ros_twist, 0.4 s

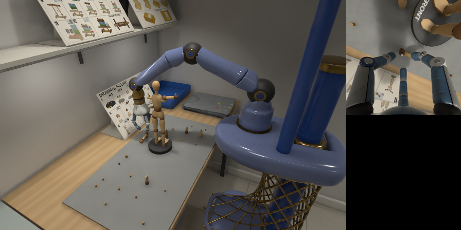R 618 75 883, -10 2 -99, 8 100 1, 41, tips 0 -28 147, 25 14 147, -25 14 147. Base. Camera 81 891 1514, 35 -79 -50, -92 -39 -3

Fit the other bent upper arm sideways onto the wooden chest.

twist: {linear: {x: -0.010, y: -0.003, z: -0.024}, angular: {x: 0.01, y: 0.00, z: 0.03}}
gripper: {position: 0.041}
thumb: {thumb_x: 0.000, thumb_y: 0.000, thumb_z: 0.000}
index: {index_x: 0.000, index_y: 0.000, index_z: 0.000}
middle: {middle_x: 0.000, middle_y: 0.000, middle_z: 0.000}
cmd_vel: {linear: {x: 0.000, y: 0.000}, angular: {z: 0.000}}
